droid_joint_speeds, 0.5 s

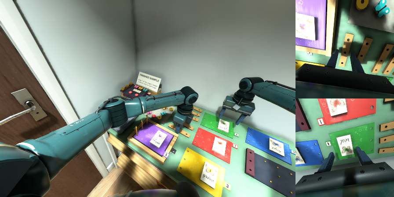R joints 86 28 -98 50 94 -80 39, 616 -272 864, 1 -1 -100, 30 95 -1, 68. L joints 69 1 -75 61 65 -92 -53, 515 -30 827, -1 0 -100, 93 -36 -1, 37. Torso joints 366. Base. Camera 112 25 1307, 76 22 -61, 28 -96 0

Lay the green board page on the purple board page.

[0.00, 0.00, 0.00, 0.00, 0.00, 0.00, 0.00, 0.38, -0.03, -0.01, -0.02, -0.05, -0.02, 0.04, -0.02, 0.92, 0.000, 0.000, 0.000, 0.000]
